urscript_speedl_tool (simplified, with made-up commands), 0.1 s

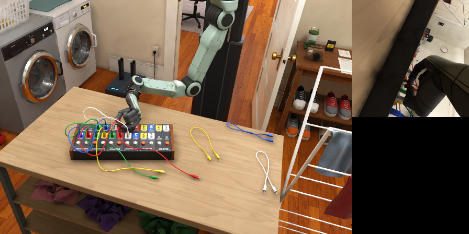R -203 912 1114, -63 28 -73, 75 -4 -66, 0, tips 23 43 128, 28 66 131, 8 54 76, -13 52 67. Base. Camera 993, 4 60 80, 100 -6 0

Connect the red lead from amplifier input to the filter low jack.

speedl(in_tool([0.020, -0.010, -0.010, 0.00, 0.00, 0.00]), a=5)
rq_move(254)
set_thumb([0.013, 0.013, -0.019])
set_index([0.007, -0.012, -0.020])
set_middle([0.000, 0.000, 0.000])
set_ring([0.000, 0.000, 0.000])
set_base([0.000, 0.000, 0.00])
